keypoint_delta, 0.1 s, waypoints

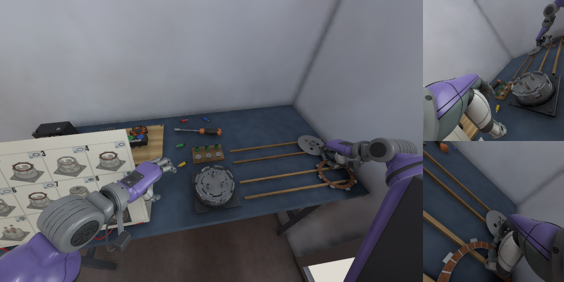R 464 521 369, 10 99 2, -20 0 98, 6, tips 19 31 107, 18 60 108, 6 44 64, -10 41 57. L -140 426 223, 18 92 34, -44 39 -81, 70, tips 15 -4 125, 21 -89 125, 4 -89 125, -12 -90 122. Base. Camera 539, 0 74 68, 100 0 0

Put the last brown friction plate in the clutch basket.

R481478497499500506501500494t500504497i501494497m500501498r500501499 L500500500498502496502499503t500499500i500500500m500499500r500500500 B499500500
